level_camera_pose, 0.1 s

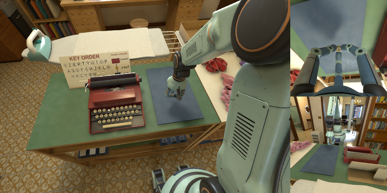R 152 589 411, 0 100 6, -85 -3 52, 13, tips 0 -14 147, 13 8 147, -13 8 147. Base. Head -8 56. Camera 1515, 0 83 56, 100 0 0
R538647353500600506415497552013t500500500i500500500m500500500 B500500500 E500500

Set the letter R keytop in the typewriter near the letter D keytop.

R530647347499600507420495559009t500502499i499499499m502499500 E500499
